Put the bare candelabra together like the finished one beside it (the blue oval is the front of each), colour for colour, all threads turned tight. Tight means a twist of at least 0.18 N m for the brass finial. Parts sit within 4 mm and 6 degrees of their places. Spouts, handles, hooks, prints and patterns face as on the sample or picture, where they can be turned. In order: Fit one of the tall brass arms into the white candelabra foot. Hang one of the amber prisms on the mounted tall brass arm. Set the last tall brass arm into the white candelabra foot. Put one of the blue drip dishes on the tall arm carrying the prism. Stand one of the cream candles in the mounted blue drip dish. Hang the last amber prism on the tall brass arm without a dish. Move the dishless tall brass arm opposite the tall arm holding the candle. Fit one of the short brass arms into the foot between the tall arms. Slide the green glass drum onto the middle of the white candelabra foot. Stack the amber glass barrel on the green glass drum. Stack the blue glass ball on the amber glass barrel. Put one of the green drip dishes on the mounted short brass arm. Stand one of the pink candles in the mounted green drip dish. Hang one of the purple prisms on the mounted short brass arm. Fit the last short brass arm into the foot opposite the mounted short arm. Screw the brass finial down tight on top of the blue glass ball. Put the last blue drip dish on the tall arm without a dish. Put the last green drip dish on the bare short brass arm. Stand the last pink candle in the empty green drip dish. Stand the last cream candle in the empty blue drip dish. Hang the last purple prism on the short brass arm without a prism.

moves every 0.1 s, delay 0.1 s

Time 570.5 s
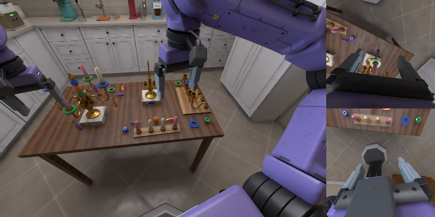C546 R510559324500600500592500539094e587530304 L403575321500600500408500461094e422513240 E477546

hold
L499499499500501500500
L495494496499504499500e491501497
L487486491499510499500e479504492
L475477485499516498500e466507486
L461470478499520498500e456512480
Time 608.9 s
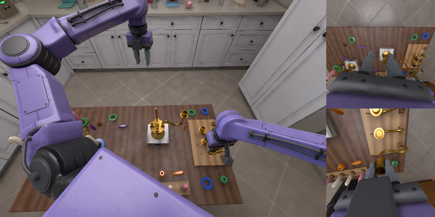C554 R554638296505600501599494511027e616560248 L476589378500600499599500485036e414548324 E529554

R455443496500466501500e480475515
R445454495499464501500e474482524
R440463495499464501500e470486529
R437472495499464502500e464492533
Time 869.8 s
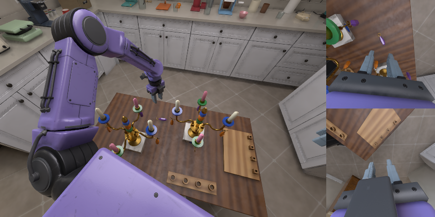C554 R635604293500600500576500565034e626551209 L492652372507600493567501574036e453537328 E529554

L517576492499467497500
L515572493500470497500
L511560496500476497500
L507545497500483498500
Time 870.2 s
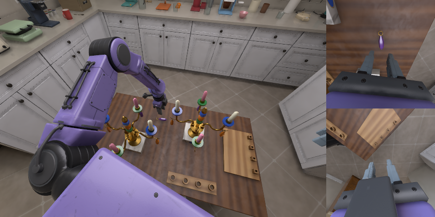C554 R635604293500600500576500565034e626551209 L497678369512599495534501594036e463554334 E529554

L503526499500490498500
hold
hold
hold
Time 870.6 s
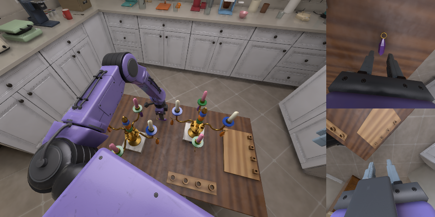C554 R635604293500600500576500565034e626551209 L499690368514599496519501598036e465564335 E529554

L501514501501498500500
L502527502501496500500
L502533501501496500500
L501529501
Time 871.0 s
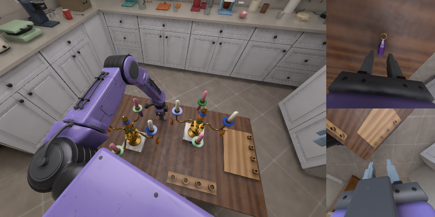C554 R635604293500600500576500565034e626551210 L499694369515599497517500599036e466567336 E529554

L500518500
hold
hold
hold
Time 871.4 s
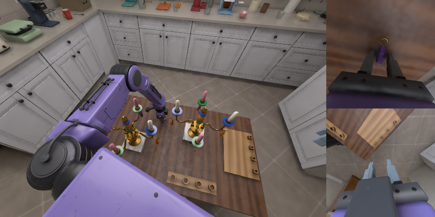C554 R635604293500600500576500565034e626551209 L500702369515599498515500599036e467574336 E529554

L500500500500500500464
hold
hold
hold
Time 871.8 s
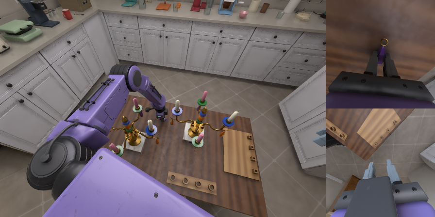C554 R635604293500600500576500565034e626551209 L500702369515599498515499599020e467574336 E529554

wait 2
L500487500
L500473500500501500500
L497453501500508501500
L494440501500517502500
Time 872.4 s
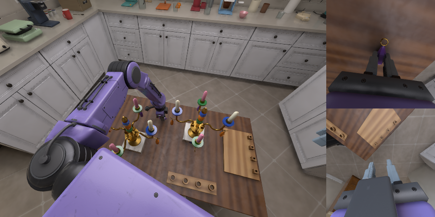C554 R635604293500600500576500565034e626551209 L500696369515599499515499599020e467571335 E529554

L489430503500526503500e485443493
L485425504500532503500e480442489
L482423506501536503500
L481424506501538503500
